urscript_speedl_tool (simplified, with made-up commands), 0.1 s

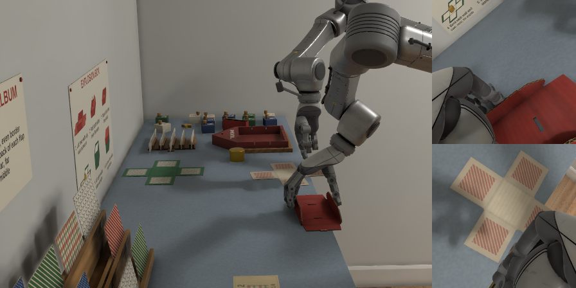R 235 500 1716, 1 75 -66, 0 66 75, 0, tips 22 47 87, 19 51 134, 7 47 80, -11 43 72. L 230 562 1520, 0 100 0, 100 0 -2, 100, tips 9 7 134, 25 -107 136, 7 -111 135, -11 -110 131. Base. Camera 591, -1 26 97, 100 3 0

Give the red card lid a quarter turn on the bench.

right: speedl(in_tool([0.000, 0.000, 0.000, 0.00, 0.00, 0.00]), a=5)
right: rq_move(255)
right: set_thumb([0.000, 0.000, 0.000])
right: set_index([0.000, 0.000, 0.000])
right: set_middle([0.000, 0.000, 0.000])
right: set_ring([0.000, 0.000, 0.000])
left: speedl(in_tool([-0.001, 0.024, -0.003, 0.01, -0.01, 0.18]), a=5)
left: rq_move(9)
left: set_thumb([0.000, 0.000, 0.000])
left: set_index([0.000, 0.000, 0.000])
left: set_middle([0.000, 0.000, 0.000])
left: set_ring([0.000, 0.000, 0.000])
set_base([0.000, 0.000, 0.00])
